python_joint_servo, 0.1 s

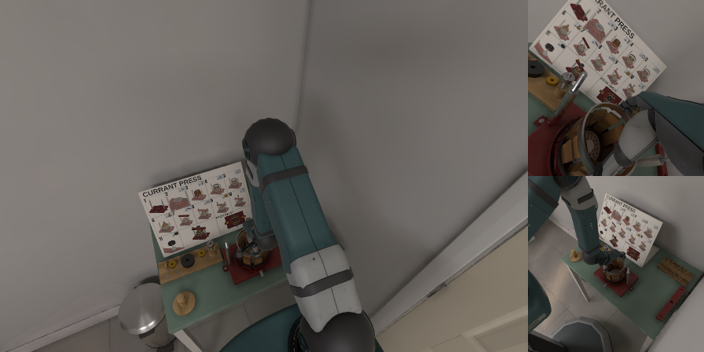R joints 2 56 129 -43 0, 488 0 144, 2 0 -100, 100 -4 2, 96, tips 15 -18 120, 21 111 121, 4 110 124. Torso joints 842. Base. Camera 14 142 1014, 64 -26 -72, -38 -93 0
arm.servo_j([0.035, 0.972, 2.253, -0.753, 0.001])
arm.gripper.move(0.096)
arm.move_thumb(0.015, -0.018, 0.120)
arm.move_index(0.021, 0.111, 0.121)
arm.move_middle(0.004, 0.110, 0.124)
torso.move(0.842)
base.move(0.000, 0.000, 0.000)

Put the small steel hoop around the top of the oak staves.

arm.servo_j([0.034, 1.015, 2.229, -0.774, 0.002])
arm.move_thumb(0.014, -0.005, 0.123)
arm.move_index(0.020, 0.096, 0.125)
arm.move_middle(0.004, 0.102, 0.125)
